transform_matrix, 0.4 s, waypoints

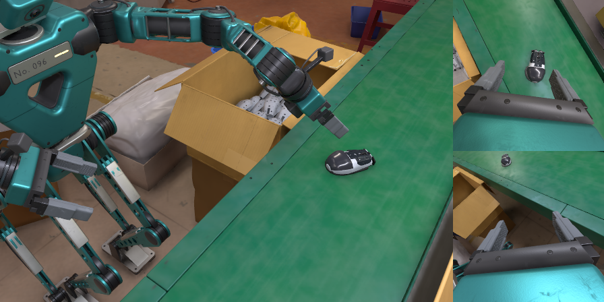R 411 -157 890, 57 62 -54, 71 -70 -6, 94. L 662 319 877, 40 55 -73, 81 -59 1, 94. Camera 918 -414 1434, -45 60 -66, 80 59 0
right matrix: 0.415 0.710 0.569 0.411 0.348 -0.702 0.621 -0.157 0.840 -0.060 -0.539 0.890; gripper: 0.094
left matrix: 0.427 0.809 0.403 0.662 0.596 -0.588 0.548 0.319 0.680 0.006 -0.733 0.877; gripper: 0.094

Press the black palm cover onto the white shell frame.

right matrix: 0.416 0.709 0.569 0.411 0.349 -0.702 0.621 -0.157 0.840 -0.060 -0.539 0.891
left matrix: 0.421 0.819 0.389 0.643 0.602 -0.573 0.555 0.318 0.678 0.000 -0.735 0.891
